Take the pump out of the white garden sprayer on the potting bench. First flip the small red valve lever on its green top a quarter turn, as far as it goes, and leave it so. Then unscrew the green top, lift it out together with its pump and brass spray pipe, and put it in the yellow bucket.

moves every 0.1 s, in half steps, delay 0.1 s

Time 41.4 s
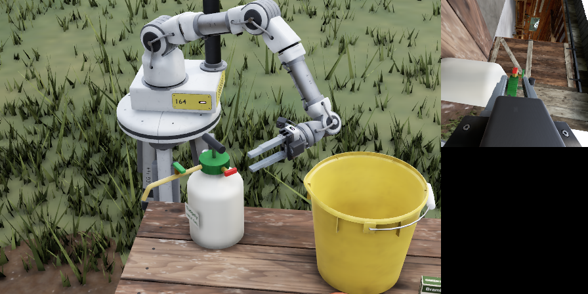C532 R510738603416507446494400496034e522670679

hold
R498500499499500502500
hold
hold
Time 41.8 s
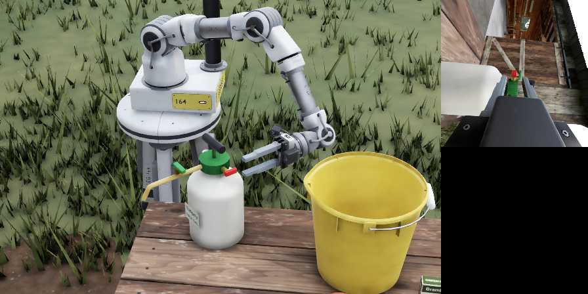C532 R507739601416500446500400500034e523674678

R490500493500500500497
R480498487500500500496
R470498480
R467500478
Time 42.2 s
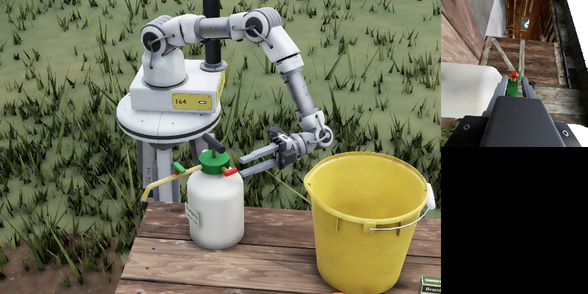C532 R504739599416500445500400500030e522673676

R470500480
R477500484501500498497
R481500489
R486500493500500500500
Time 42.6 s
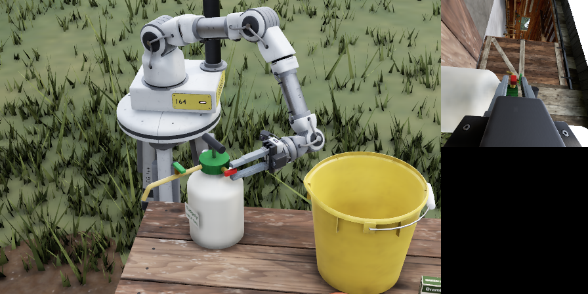C532 R498738595416500446500400500027e520672674

R493500496
hold
hold
R501500498500500500496
hold
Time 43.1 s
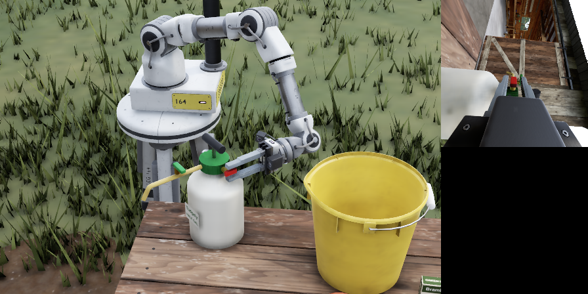C532 R496739594416500446500400500027e520672674

R500500500
R501500503500500500496
hold
R500500500500500500496
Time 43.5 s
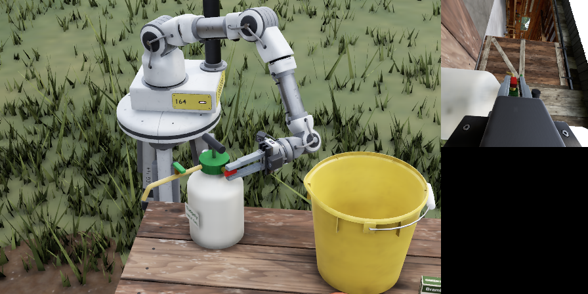C532 R496739594416500446500400500019e520672674

hold
R500498500500500500496
hold
hold
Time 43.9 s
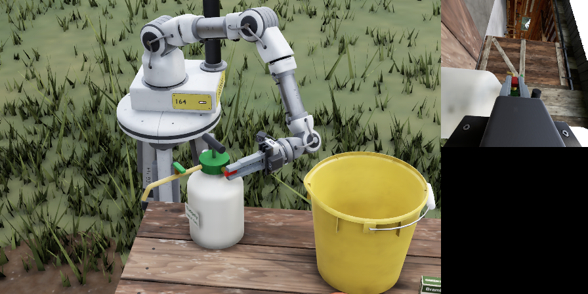C532 R497739594416500446500400500014e520672674

hold
R500496500499500502496
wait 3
R501496498504500493500
R501498498510500485500
R498498499516500477500
R500498500517500471500
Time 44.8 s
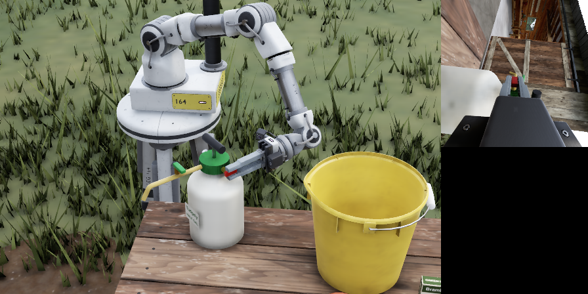C532 R497739594416509446493400495014e518669673

R500498500518500469500
R500498500521500468500
R500498500520500470500
R500498500520500470500
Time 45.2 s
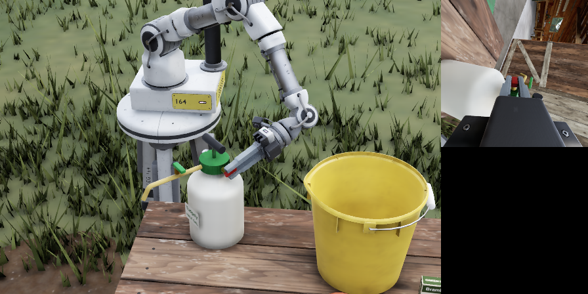C532 R497739594423539450467408479014e508653672

R500498500520500470500
R500498500520500470500
R502498501518500469500
R502498501519500467500
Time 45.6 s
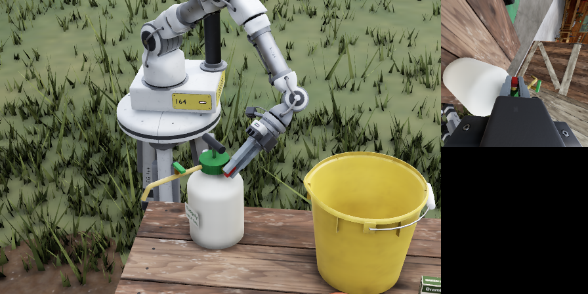C532 R497739594435563458448422466014e497643671

R502498501520500470500
R502498501520500470500
R501498503521500468500
R501498503521500468500
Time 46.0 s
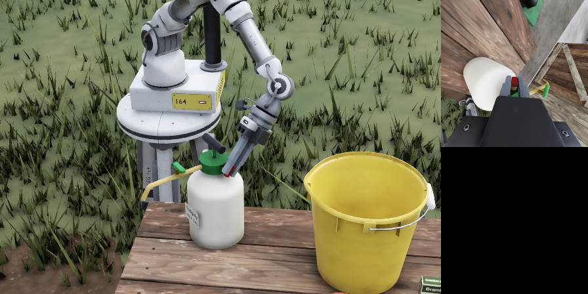C532 R497740594449579467434439457014e489638669

R501498503520502470500
R502498501520502470500
R502498501520500470500
R502498501521500468500
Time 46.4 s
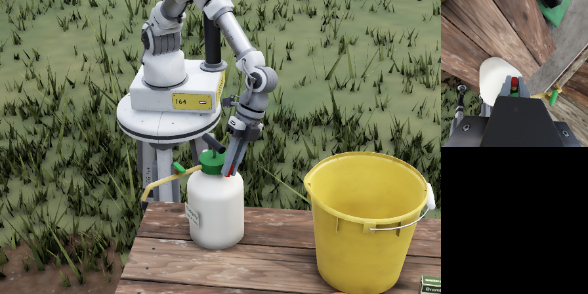C532 R497740594469593480422463449014e477634667

R501498503521500468500
R501498503520500470500
R502498501519500472500
R502498501518502473500
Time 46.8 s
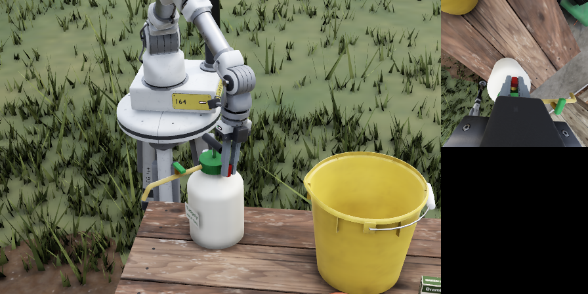C532 R497740595491599494417489446014e465634663

R502498501514502478500
R502498501511500483500
R502498501507500490500
hold
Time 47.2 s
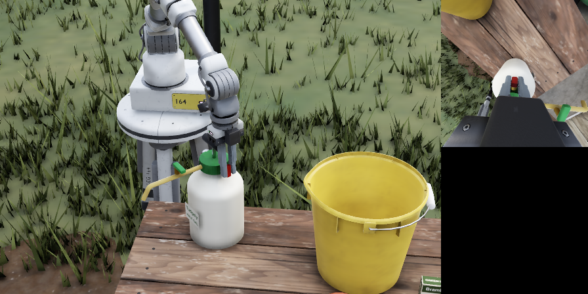C532 R497740595504600502416505446015e458636659

R501498503502500497506
hold
hold
hold
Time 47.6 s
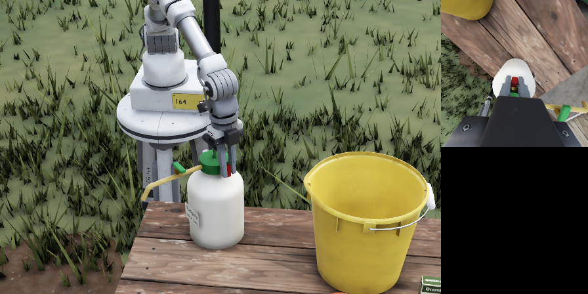C532 R497740595504600502416505446015e457636659

hold
R500500500500500500500
hold
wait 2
R500500500501500498514
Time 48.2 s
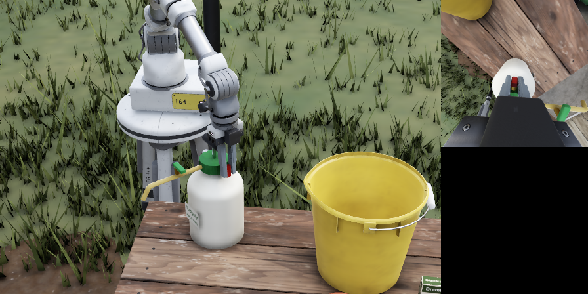C532 R497740595503600502416504446014e458636659

hold
hold
hold
R501494503501500498512
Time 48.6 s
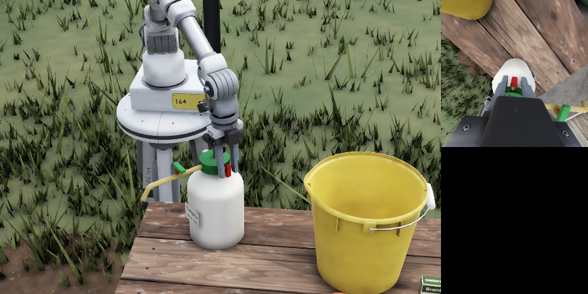C532 R497740595504600502416504446028e457636659

R499478504
R492468512498500503500
R480468527496500507500
R473476540497500508500
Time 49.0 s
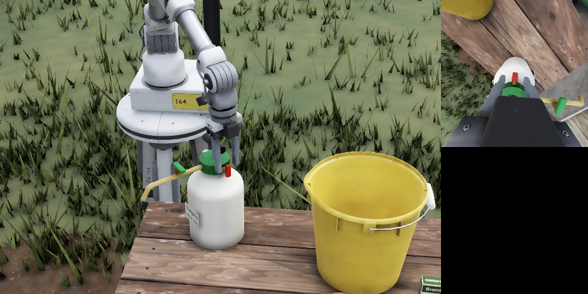C532 R496735597503600501416503446040e457634661

R471490543
R476502539499500502497
R479510532
R486512522
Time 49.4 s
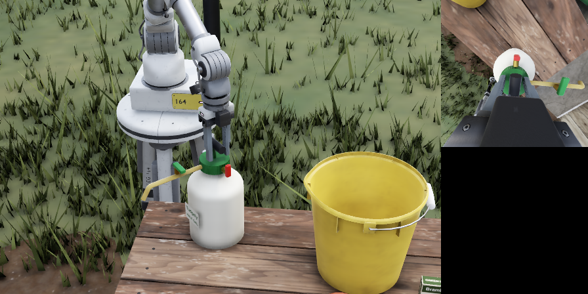C532 R490733605500600499416500446037e455626670

R491512513
R496508507
R498506503
hold
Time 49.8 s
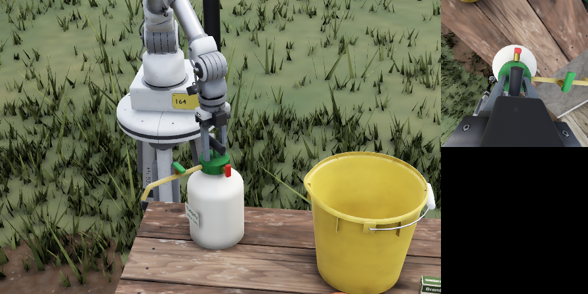C532 R489735608500600500416500446037e454625671

hold
R501500498500500500463
hold
hold
hold
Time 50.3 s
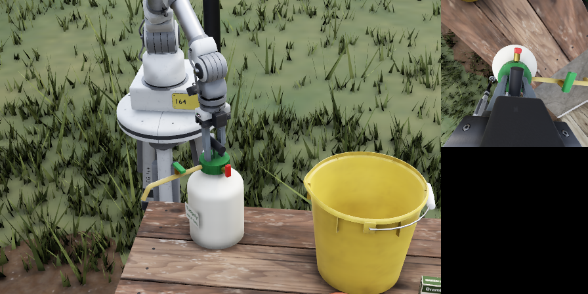C532 R489736608500600500416500446021e454625671

hold
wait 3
R502500501500518500500
R502500501500536500500
R500500500500550500500
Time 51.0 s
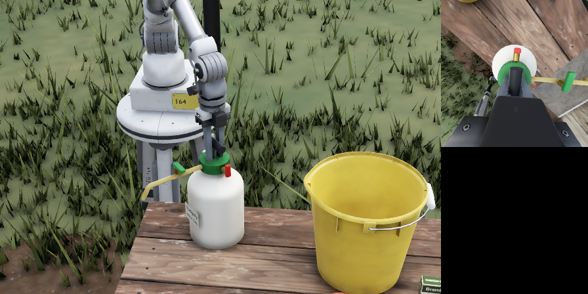C532 R489736608500600500414500450021e455625671

R498500499500560500500
R498500499500564500500
R500500500500566500500
R500500500500566500500
